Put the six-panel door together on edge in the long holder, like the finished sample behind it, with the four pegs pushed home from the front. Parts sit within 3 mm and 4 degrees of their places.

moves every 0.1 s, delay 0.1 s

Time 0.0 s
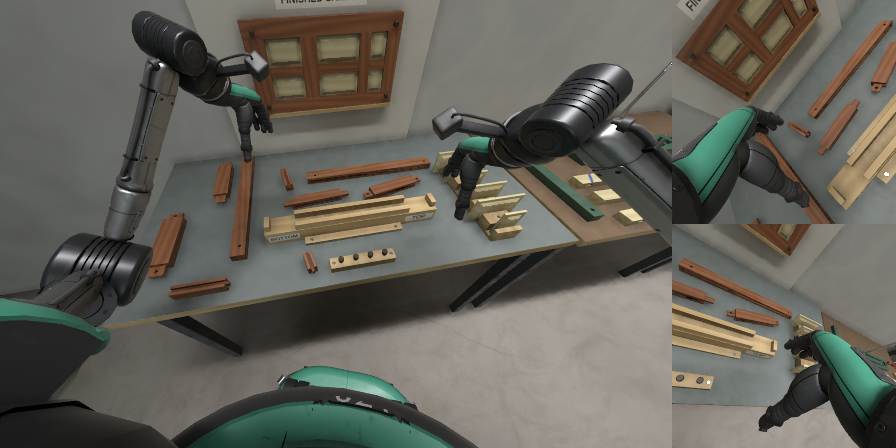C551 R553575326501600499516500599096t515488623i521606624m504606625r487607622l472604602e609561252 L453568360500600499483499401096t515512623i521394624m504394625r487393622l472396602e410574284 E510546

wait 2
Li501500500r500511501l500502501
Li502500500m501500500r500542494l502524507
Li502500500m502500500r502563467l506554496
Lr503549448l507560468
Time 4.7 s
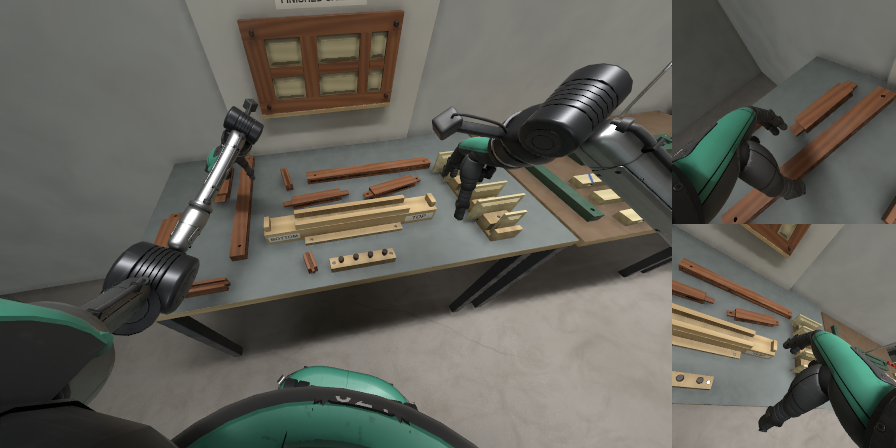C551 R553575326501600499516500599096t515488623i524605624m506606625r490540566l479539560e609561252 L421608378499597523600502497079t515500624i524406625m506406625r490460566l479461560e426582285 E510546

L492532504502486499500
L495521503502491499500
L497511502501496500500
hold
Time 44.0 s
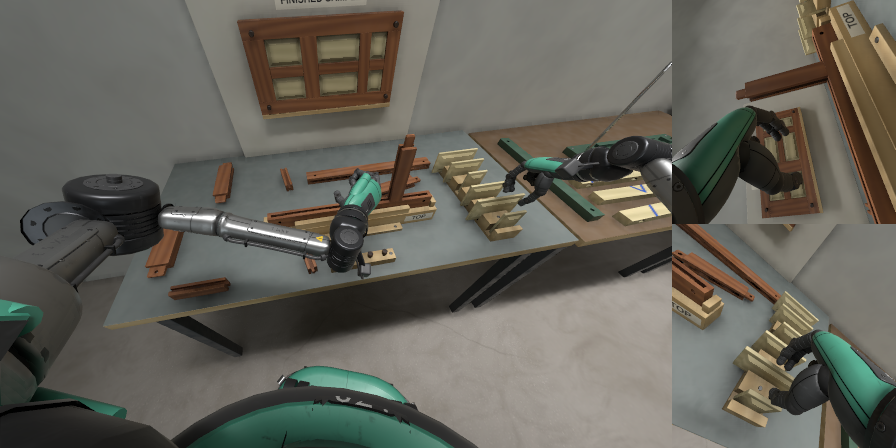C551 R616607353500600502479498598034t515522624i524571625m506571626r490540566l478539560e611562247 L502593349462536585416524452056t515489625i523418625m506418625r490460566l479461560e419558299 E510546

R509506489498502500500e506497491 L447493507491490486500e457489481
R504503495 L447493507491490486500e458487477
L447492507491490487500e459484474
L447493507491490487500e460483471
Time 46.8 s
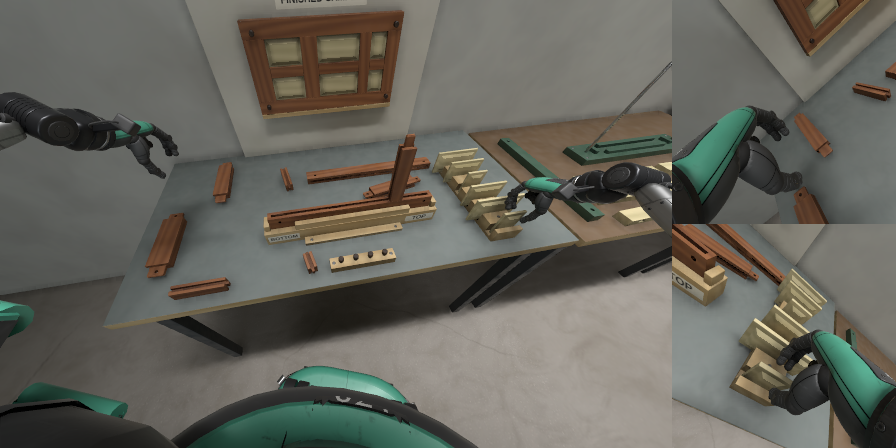C551 R621618348501600500481500598034t515522624i524571625m506571626r490540566l478539560e612564243 L391582360500598517501517402056t515489625i523418625m506418625r490460566l479461560e371530246 E510546

R500509499
R500503500
hold
hold
Rt501508500i497495501m498494500
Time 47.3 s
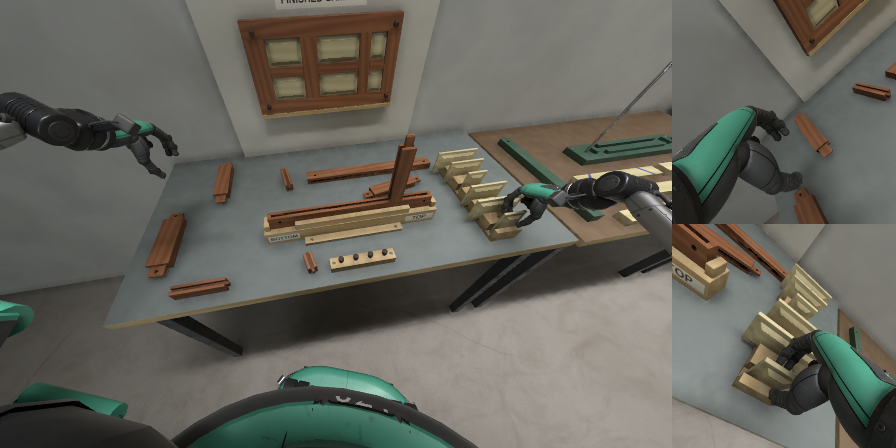C551 R621621348501600500481500598034t515522624i524571625m506571626r490540566l478539560e611565244 L392582360500598517501517402056t515489625i523418625m506418625r490460566l479461560e371530246 E510546

Rt501516499i498490498m497490497
Rt502521496i499489497m498489496
Rt503521494i500489496m500489495
Rt503524491i500489496m501490495
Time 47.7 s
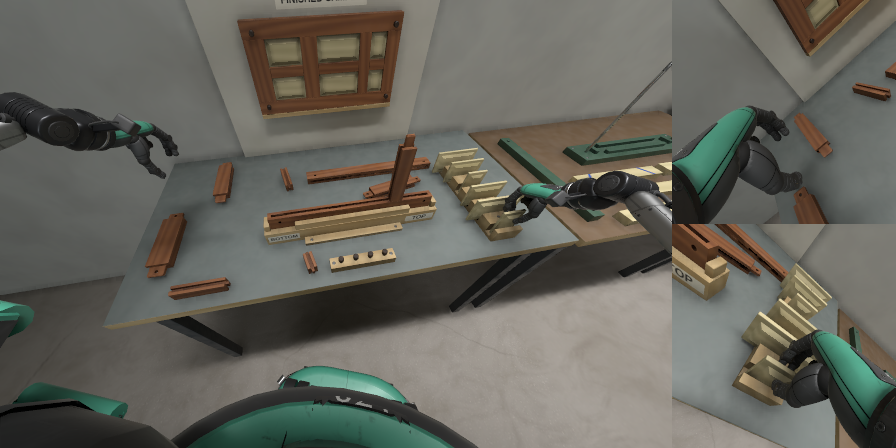C551 R621621348501600500481500598013t517535624i522564624m504562623r490540566l478539560e611565244 L392582360500598517501517402056t515489625i523418625m506418625r490460566l479461560e371530246 E510546

Rt502524490m501490495
Rt502525490m501490495
hold
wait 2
R500493500
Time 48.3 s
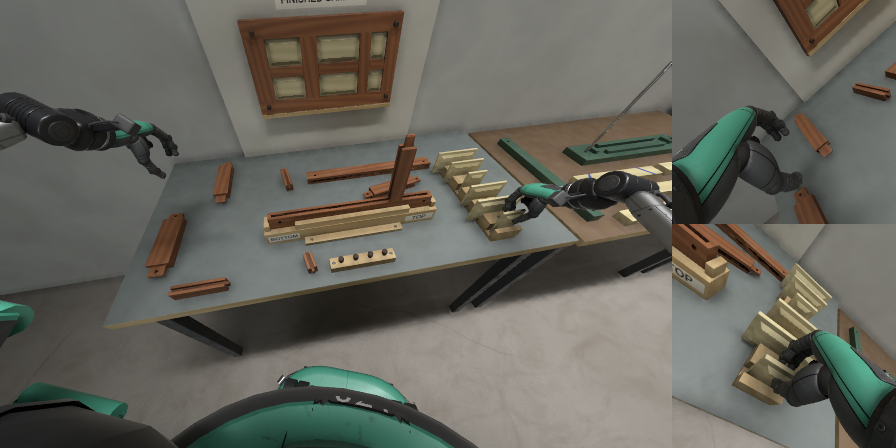C551 R621621348501600500481501598011t517536624i523563624m505561623r490540566l478539560e611565244 L392582360500598517501517402056t515489625i523418625m506418625r490460566l479461560e371530246 E510546

R499485500
R497473501
R493465502
R481462505
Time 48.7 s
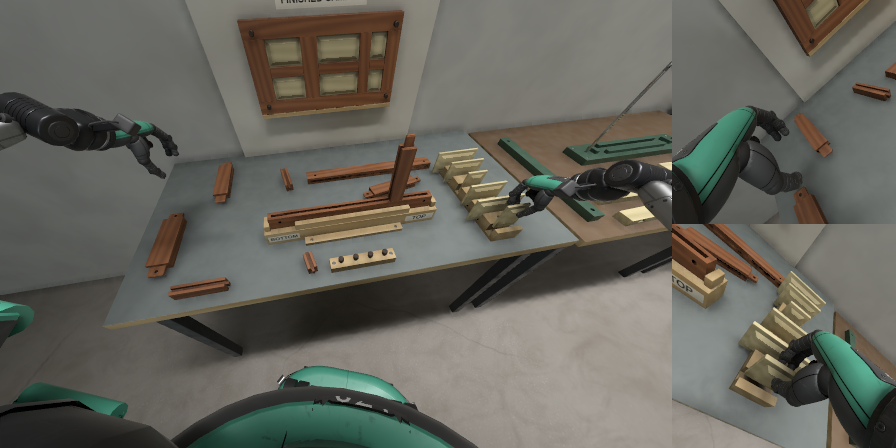C551 R620613348501600500481500598011t518536624i523564624m505562623r490540566l478539560e612564243 L392582360500598517501517402056t515489625i523418625m506418625r490460566l479461560e371530246 E510546

R468463508501500500500
R459467510
R455470512501500501500
R452475513
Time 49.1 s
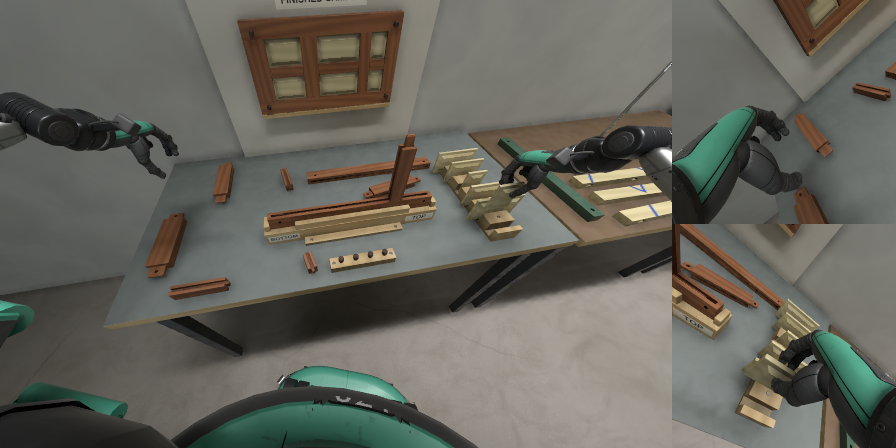C551 R605598352501600501481499598011t518536624i523564624m505562623r490540566l478539560e613561245 L392582360500598517501517402056t515489625i523418625m506418625r490460566l479461560e371530246 E510546

R450480514501500502500e490499519
R448485514
R447491514501500501500
R447497514501500501500
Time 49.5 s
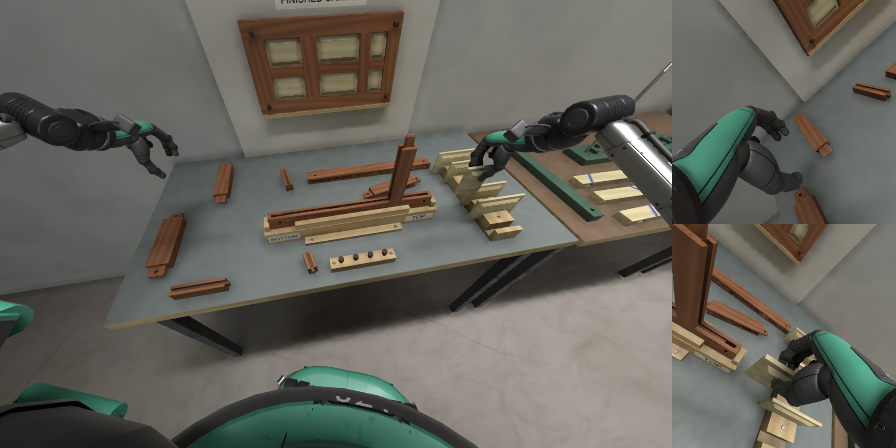C551 R583590358499600502482497598011t518536624i523564624m505562623r490540566l478539560e609561253 L392582360500598517501517402056t515489625i523418625m506418625r490460566l479461560e371530246 E510546

R448503514501500501500
R452508513502500501500
R459513511
R474515507501500501500 L500499500
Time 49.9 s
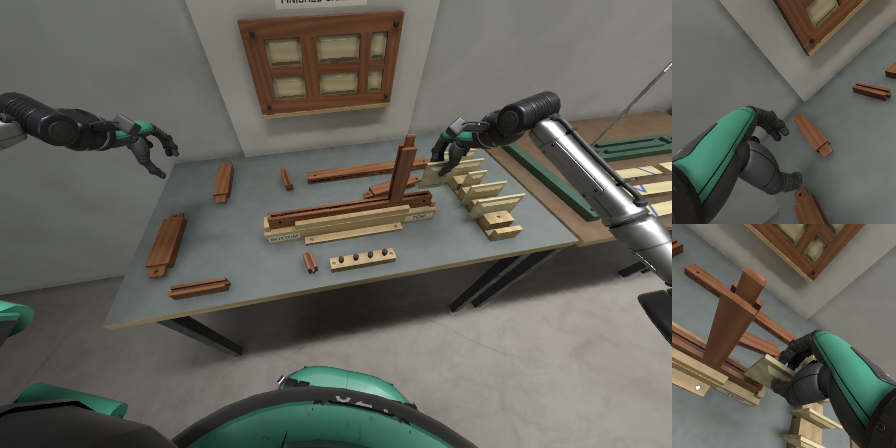C551 R562592364497600504482495598011t518536624i523564624m505562623r490540566l478539560e600564262 L392582360500598517501517402056t515489625i523418625m506418625r490460566l479461560e371530246 E510546

R489514503
R497508500
hold
hold
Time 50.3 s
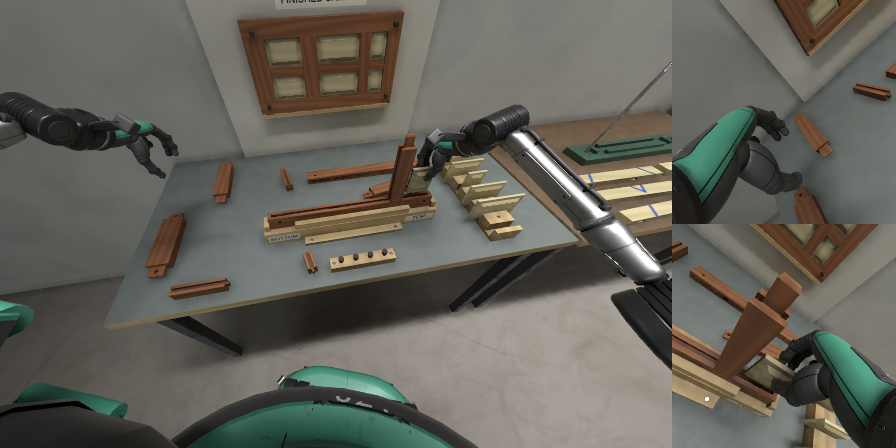C551 R556597366497600505482495598011t518536624i523564624m505562623r490540566l478539560e596567264 L391582360500598517501517402056t515489625i523418625m506418625r490460566l479461560e371530246 E510546

hold
R499501500499500500500
R498502501499500499500
R496502501498499499500
R496502500498499499500
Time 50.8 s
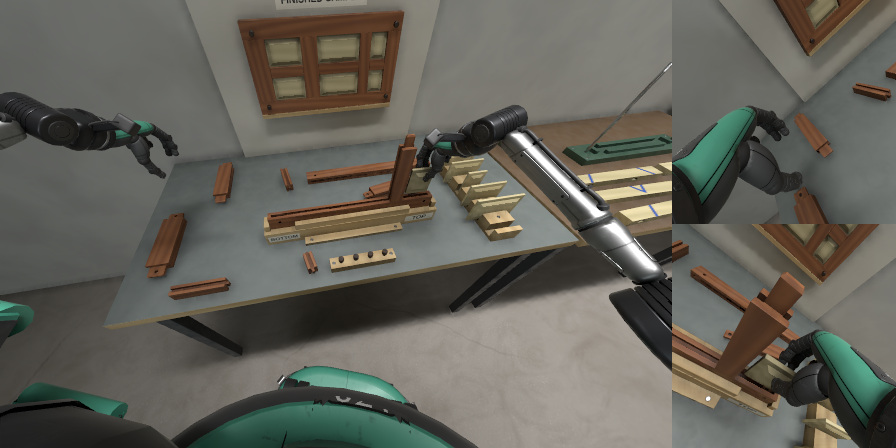C551 R556598366497600504482496598011t518536624i523564624m505562623r490540566l478539560e595567264 L391582361500598517501517402056t515489625i523418625m506418625r490460566l479461560e371530246 E510546

R498502500
R500502500
R500505500
R500508500
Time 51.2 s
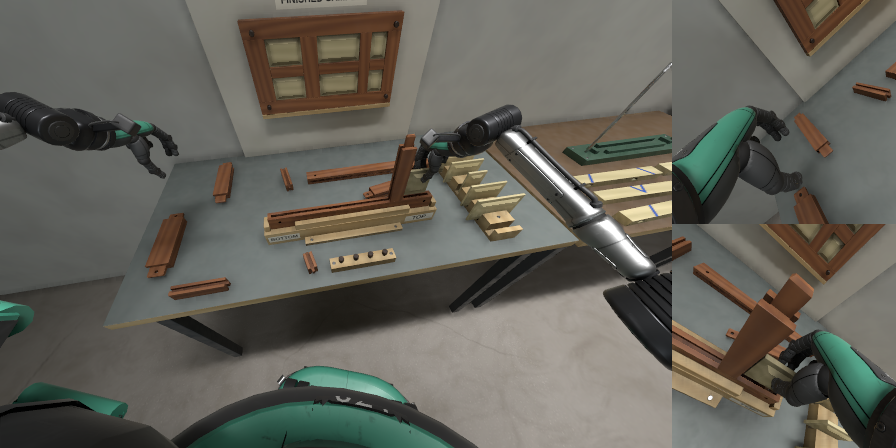C551 R555599366498600502481498598011t518536624i523564624m505562623r490540566l478539560e594566265 L392582361500598517501517402056t515489625i523418625m506418625r490460566l479461560e371530246 E510546

R500509500
R500508500
R500505500
hold
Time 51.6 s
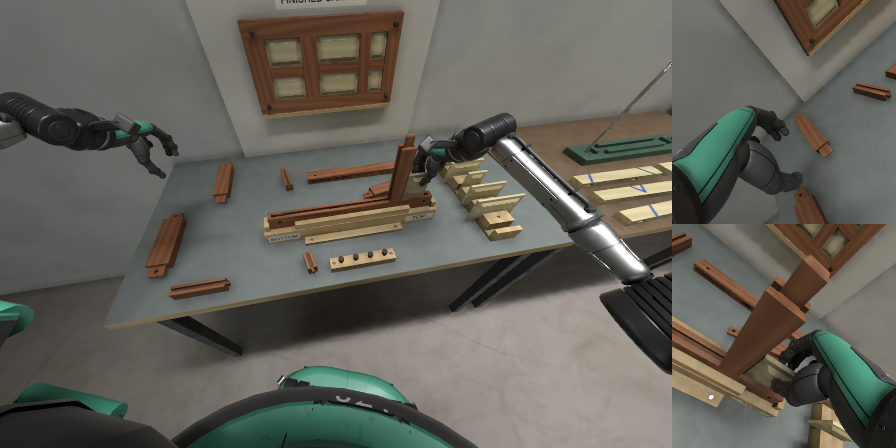C551 R555602366498600502481498598011t518536624i523564624m505562623r490540566l478539560e594568265 L391582361500598517501517402056t515489625i523418625m506418625r490460566l479461560e371530246 E510546

hold
R498499499
R496499499
R496500499
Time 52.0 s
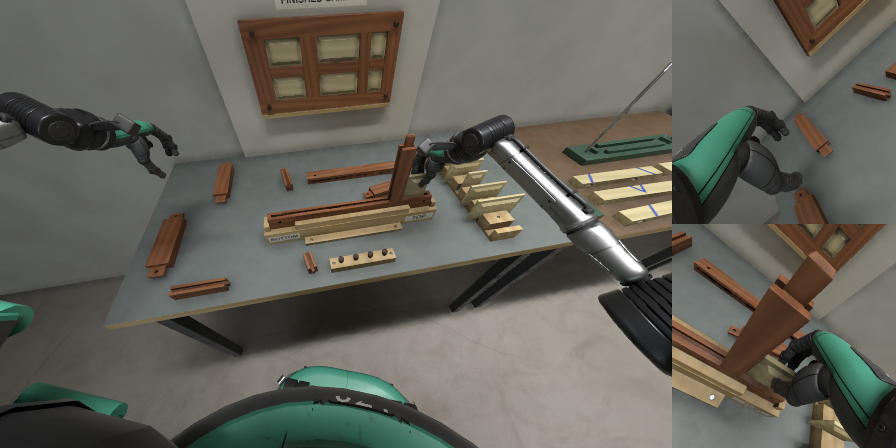C551 R555603366498600502481498598011t518536624i523564624m505562623r490540566l478539560e594568265 L391582361500598517501517402056t515489625i523418625m506418625r490460566l479461560e371530246 E510546

R496500499
R495500499
R495500499
R497500499
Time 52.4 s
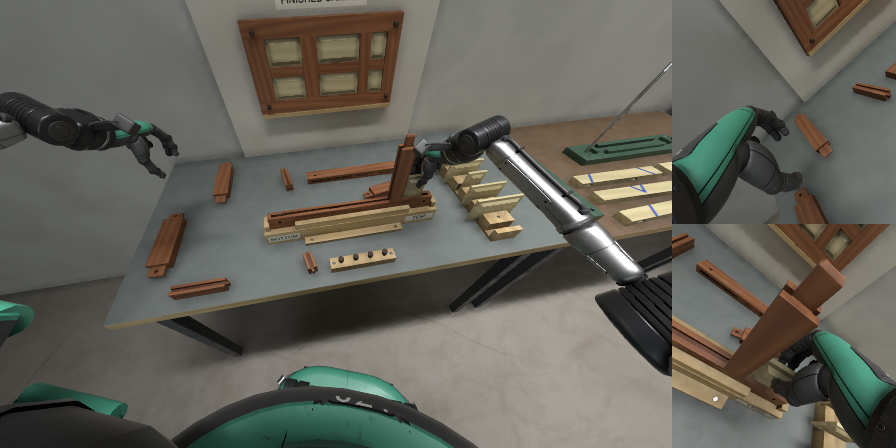C551 R553603366498600502481498598011t518536624i523564624m505562623r490540566l478539560e593568265 L391582361500598517501517402056t515489625i523418625m506418625r490460566l479461560e371530246 E510546

R499501499
hold
R500500500
hold
hold
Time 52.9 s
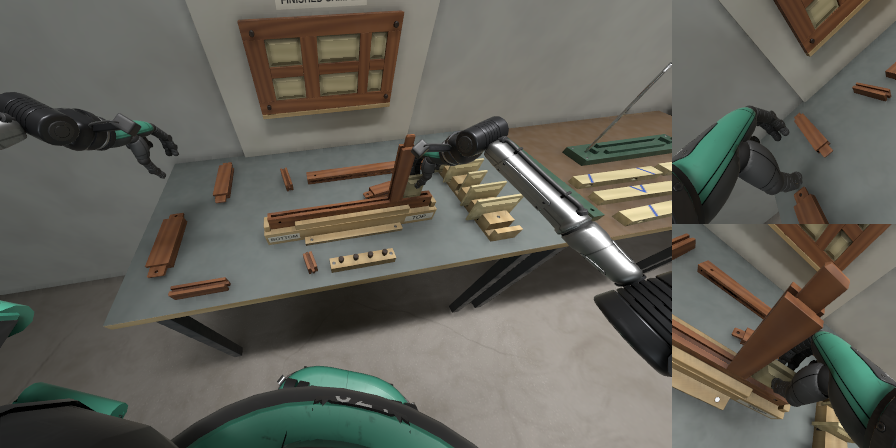C551 R552603365498600502481497598011t518536624i523564624m505562623r490540566l478539560e593568265 L391582361500598517501517402056t515489625i523418625m506418625r490460566l479461560e371530246 E510546

hold
hold
R500501500
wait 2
Rt501513496i499494498m500495498
Rt500499500i500499500m500499500
Ri500501500m500501500
Rt500499500i500502500m500502500
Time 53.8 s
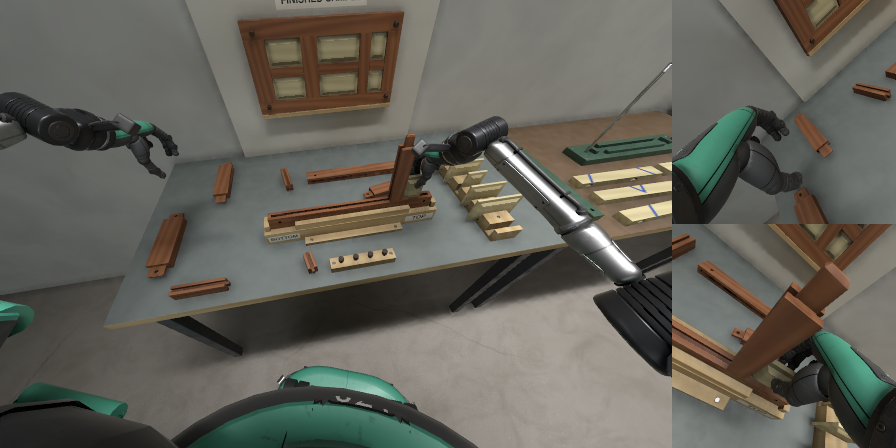C551 R552603366498600502481497598013t518535624i523564624m505562623r490540566l478539560e593568265 L391582361500598517501517402056t515489625i523418625m506418625r490460566l479461560e371530246 E510546

Rt500499500i500502500m500503500
Rt500498500i500503500m500503500
Rt499487500i500509501m500509501
Rt498483500i500515501m501514502
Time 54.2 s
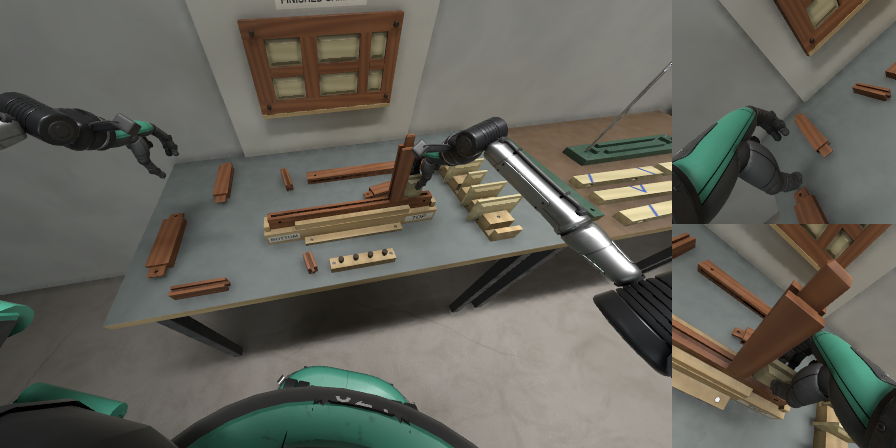C551 R552604365498600502481498598017t518533624i523566624m505565623r490540566l478539560e593569265 L391582361500598517501517402056t515489625i523418625m506418625r490460566l479461560e371530246 E510546

Rt498486500i500511501
Ri500504500m501505501
Rt499497500i500499500
hold
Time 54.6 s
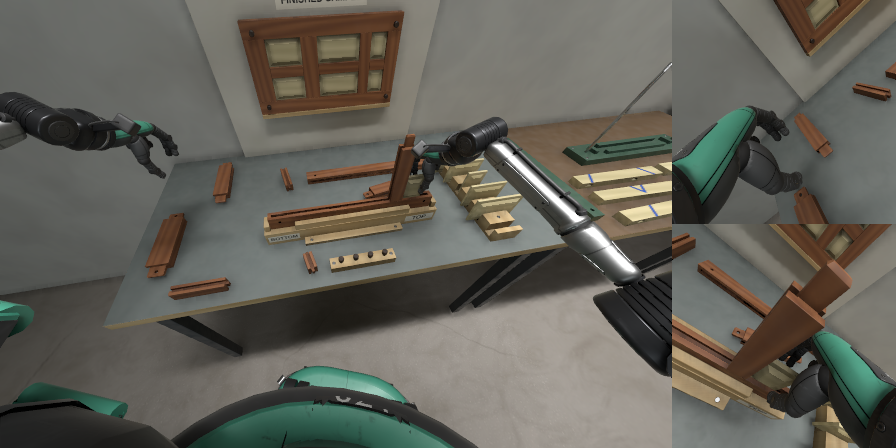C551 R552604365498600502481498598047t516517624i523580625m506578625r490540566l478539560e593569265 L391582361500598517501517402056t515489625i523418625m506418625r490460566l479461560e371530246 E510546

hold
R500500500
R500500501
hold
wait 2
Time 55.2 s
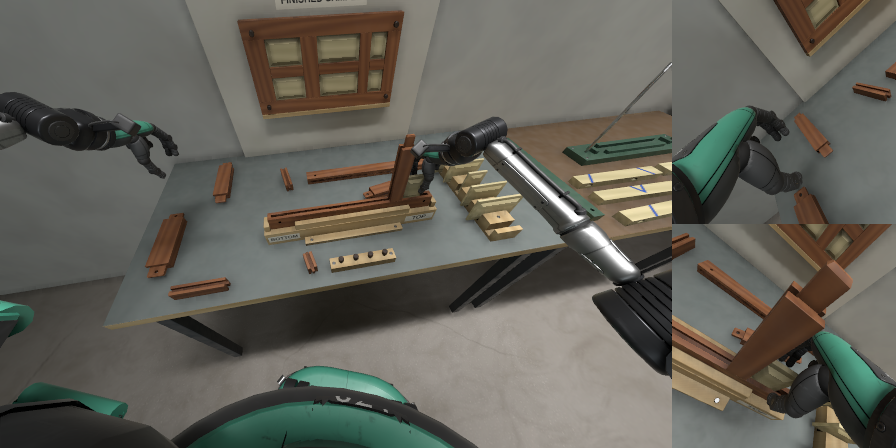C551 R552604366498600502481498598048t515515624i523579625m506578625r490540566l478539560e592569265 L391582361500598517501517402056t515489625i523418625m506418625r490460566l479461560e371530246 E510546

R500496501
R501490501
R502479500e505490503
R504468500
R504457500
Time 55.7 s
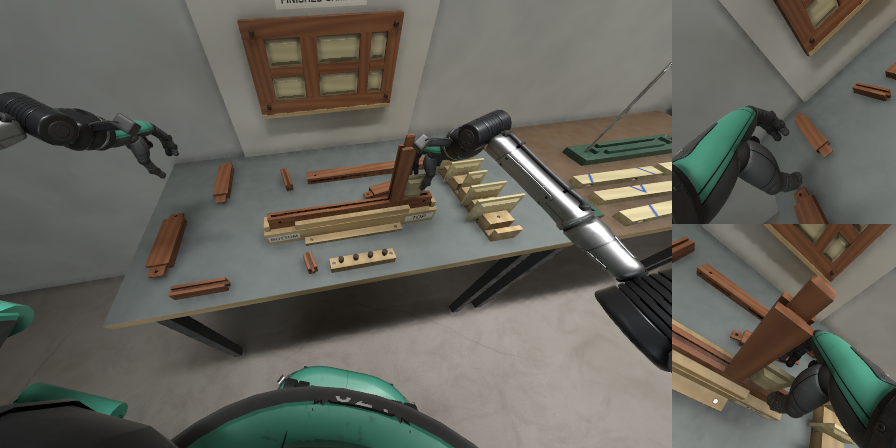C551 R552601366498600502481498598048t515515624i523579625m506578625r490540566l478539560e593566266 L391582360500598517501517402056t515489625i523418625m506418625r490460566l479461560e371530246 E510546

R502450499
R499446498500499500500
R496445497500498499500
R492447496500495499500
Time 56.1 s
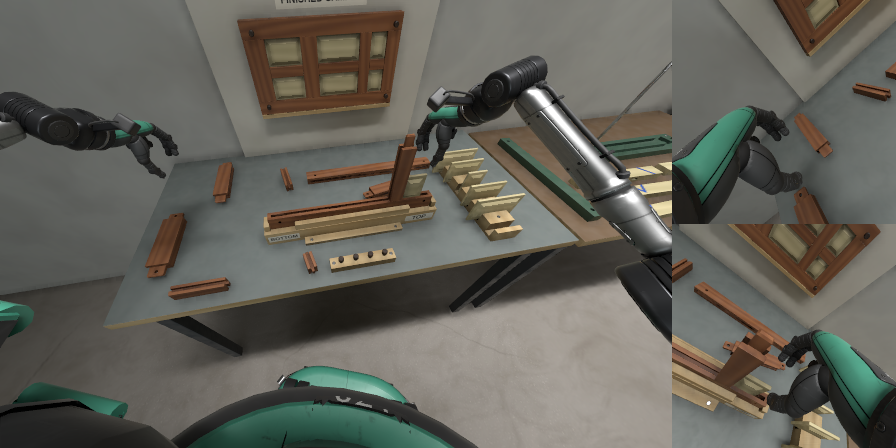C551 R553579366498600502480497598048t515515624i523579625m506578625r490540566l478539560e594559270 L391582360500598517501517402056t515489625i523418625m506418625r490460566l479461560e371530246 E510546

R485451494500491500500
R477465492499486500500
R471485490500483500500
R469501489500481499500
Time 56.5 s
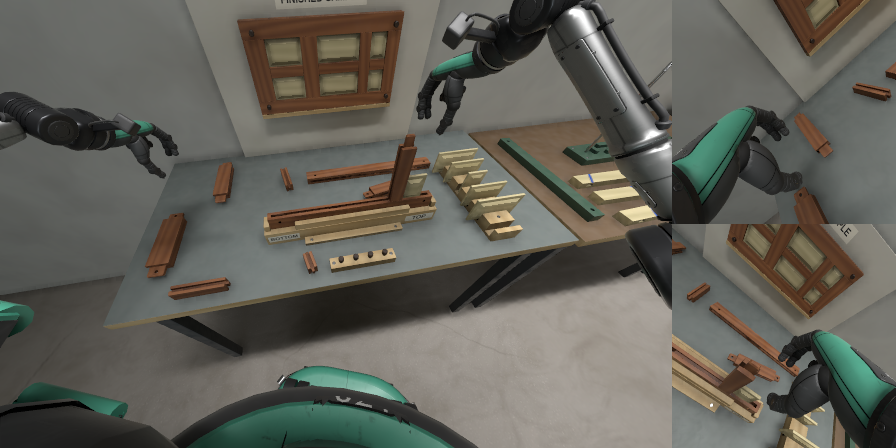C551 R547559364498600502468497595048t515515624i523579625m506578625r490540566l478539560e591550275 L391582361500598517501517402056t515489625i523418625m506418625r490460566l479461560e371530246 E510546

R467508489500481499500
R466511489501481500500
R466512489501481500500e492505503
R467511489501481500500
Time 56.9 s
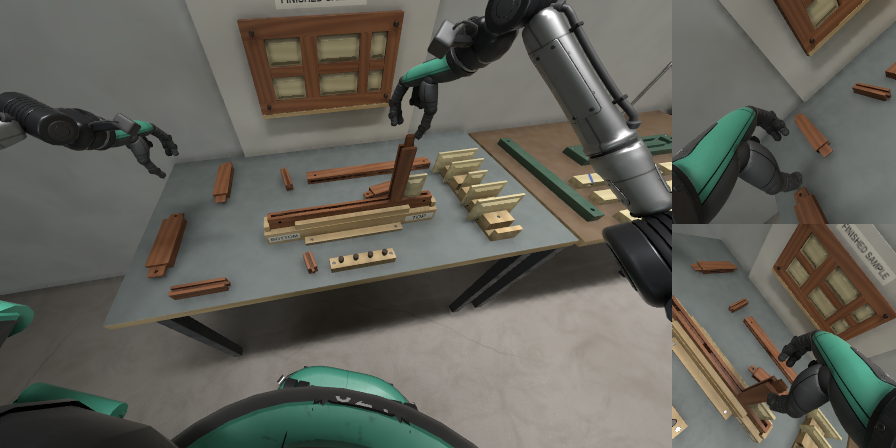C551 R532561359499600502442497582048t515515624i523579625m506578625r490540566l478539560e587553277 L391582360500598517501517402056t515489625i523418625m506418625r490460566l479461560e371530246 E510546

R466511489501481500500
R466512488501481499500
R466511488501481499500
R466512488501481500500
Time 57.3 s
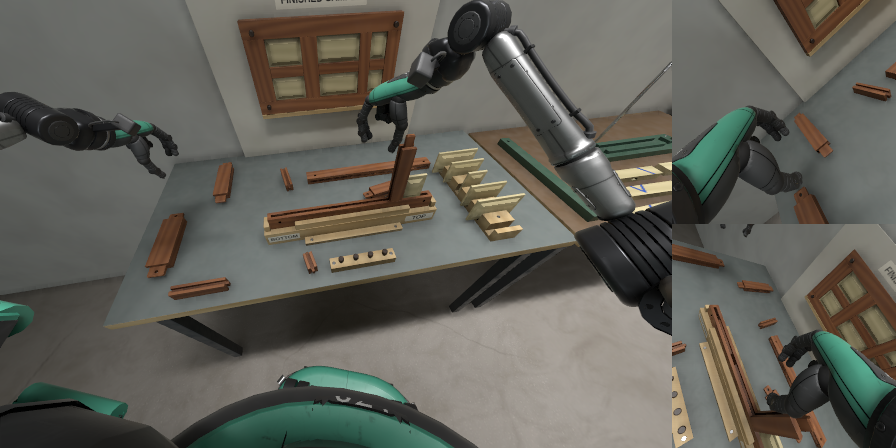C551 R518566354499600504422497562048t515515624i523579625m506578625r490540566l478539560e582555279 L391582361500598517501517402056t515489625i523418625m506418625r490460566l479461560e371530246 E510546

R466512489501481500500
R466512489501481500500
R465512488501481499500
R465512488502481499500
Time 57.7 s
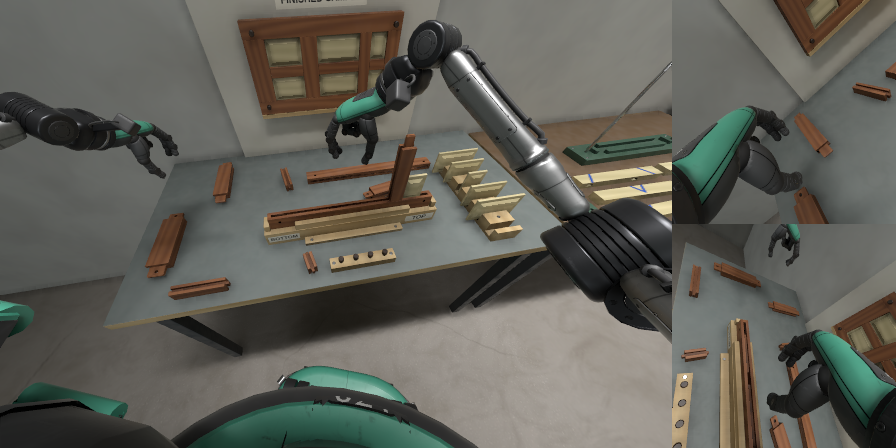C551 R503571349498600505407497537048t515515624i523579625m506578625r490540566l478539560e574557281 L391582361500598517501517402056t515489625i523418625m506418625r490460566l479461560e371530246 E510546

R466512488502481500500
R467515488501481500500
R468517486501481499500
R470522484501481499500
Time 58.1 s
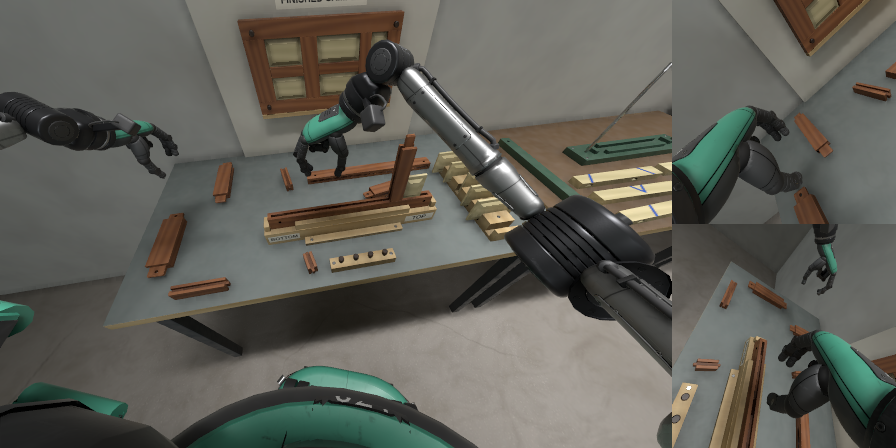C551 R488577344498600506400497509048t515515624i523579625m506578625r490540566l478539560e564558284 L391582361500598517501517402056t515489625i523418625m506418625r490460566l479461560e371530246 E510546

R473529483500481499500
R478537481499483499500e484509498
R484543478499484499500e493508497
R492547478498487499500e499512495
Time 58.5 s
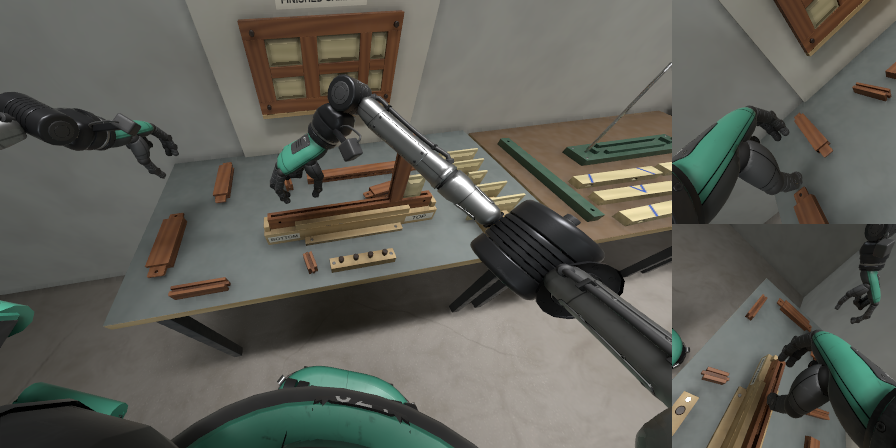C551 R476590336498600506402499481048t515515624i523579625m506578625r490540566l478539560e555560284 L392582360500598517501517402056t515489625i523418625m506418625r490460566l479461560e371530246 E510546

R499549479498490499500e501518492
R505548481497493499500
R508544483497496500500
R509536486498497499500
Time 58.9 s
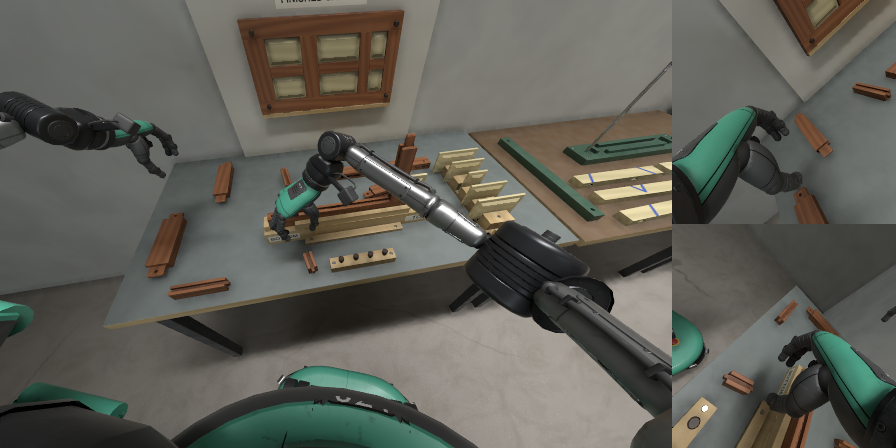C551 R474611327499600502406500465048t515515624i523579625m506578625r490540566l478539560e555567280 L391582360500598517501517402056t515489625i523418625m506418625r490460566l479461560e371530246 E510546

R507523491
R504512496
R501505498499500500500
hold
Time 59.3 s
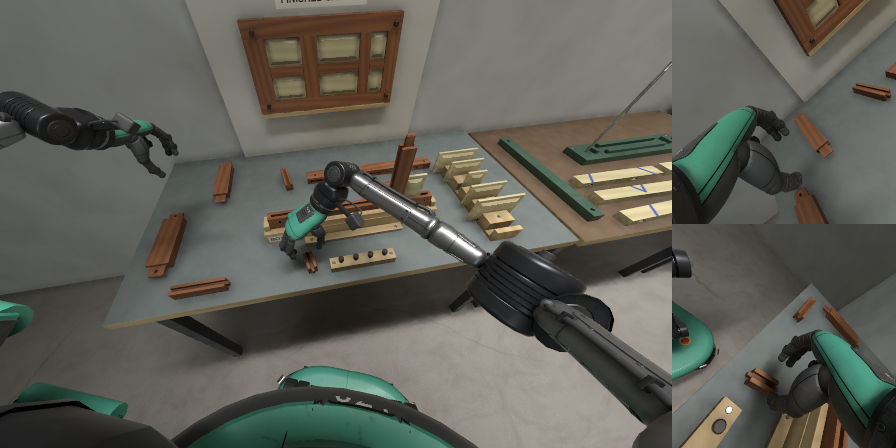C551 R477622323500600501407500462048t515515624i523579625m506578625r490540566l478539560e557572277 L391582360500598517501517402056t515489625i523418625m506418625r490460566l479461560e371530246 E510546

hold
hold
hold
R500506501
R500514501501500500500
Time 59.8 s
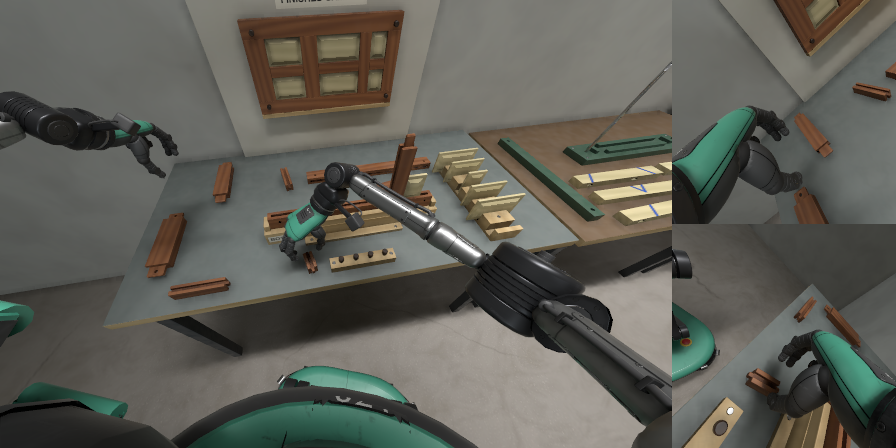C551 R477622322500600500407500462048t515515624i523579625m506578625r490540566l478539560e557572277 L391582360500598517501517402056t515489625i523418625m506418625r490460566l479461560e371530246 E510546

R500520501
R500521502
R499519502
R499516501
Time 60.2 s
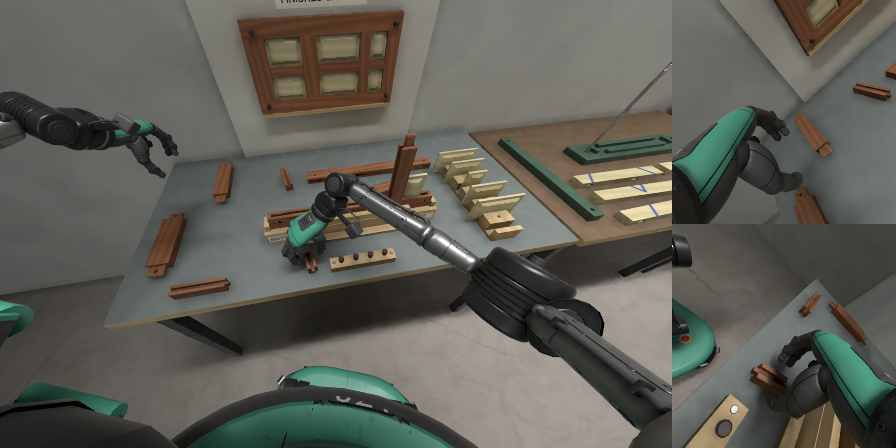C551 R477629323500600500407500462048t515515624i523579625m506578625r490540566l478539560e555574276 L391582360500598517501517402056t515489625i523418625m506418625r490460566l479461560e371530246 E510546

R500510500
hold
hold
hold
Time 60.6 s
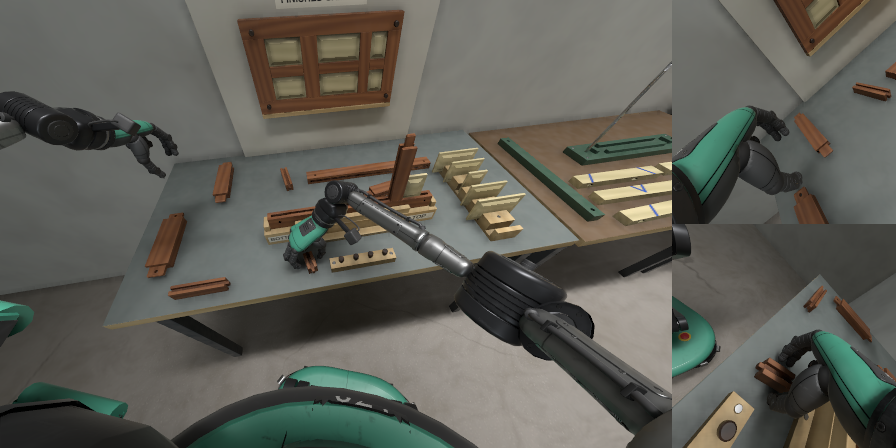C551 R477635323500600500408500462048t515515624i523579625m506578625r490540566l478539560e553575275 L391582360500598517501517402056t515489625i523418625m506418625r490460566l479461560e371530246 E510546

hold
Rt501508500i498493500m498493500
Rt501513501i499495501m497494502
Rt502522497i500488498m499489496
Rt503522496i500488498m500489496
Rt503522494i500488497m501489496
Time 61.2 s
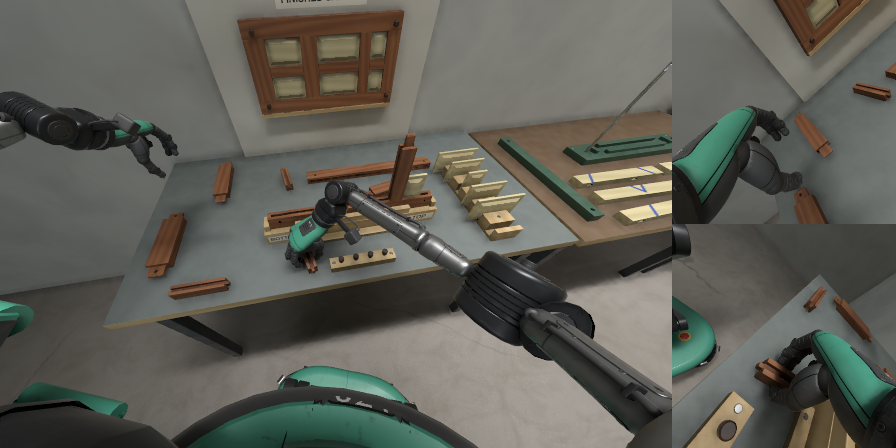C551 R477635323500600500407500462027t516529625i522571625m504570625r490540566l478539560e553575275 L391582360500598517501517402056t515489625i523418625m506418625r490460566l479461560e371530246 E510546

Rt502523493i500489497m500489496
Rt501524492
Rt499525491
Ri499488497
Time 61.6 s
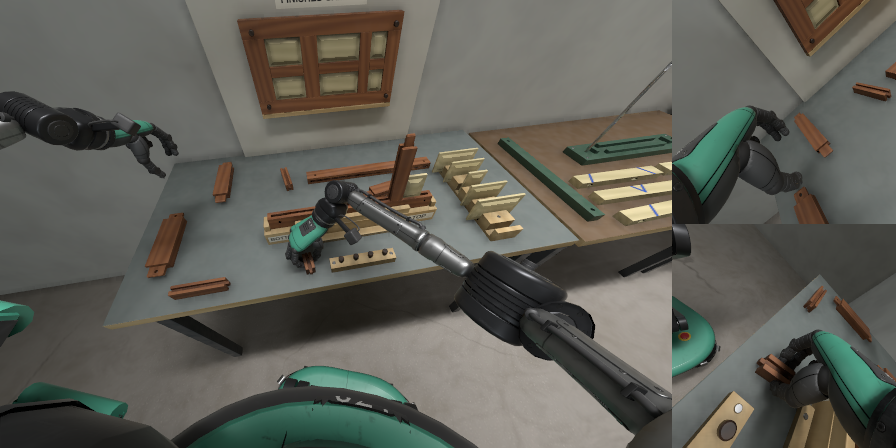C551 R477635323500600500408500462020t518533625i523569625m503567624r490540566l478539560e553575275 L391582360500598517501517402056t515489625i523418625m506418625r490460566l479461560e371530246 E510546

Rt500524491
Rm501489495
hold
R500499500
R500493500
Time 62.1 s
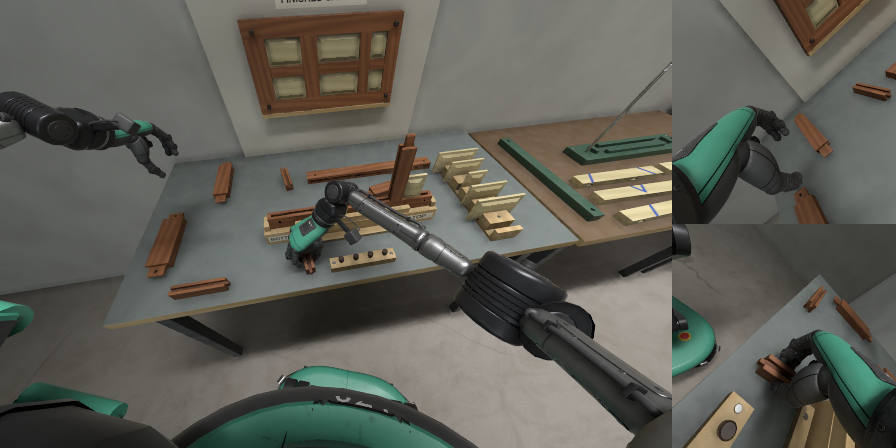C551 R477635323500600500407500462020t517533625i523569625m504568623r490540566l478539560e553575275 L391582360500598517501517402056t515489625i523418625m506418625r490460566l479461560e371530246 E510546

R502485500501501500500
R507474500500504500500
R513465500500508500500e526493502
R522464500500513500500
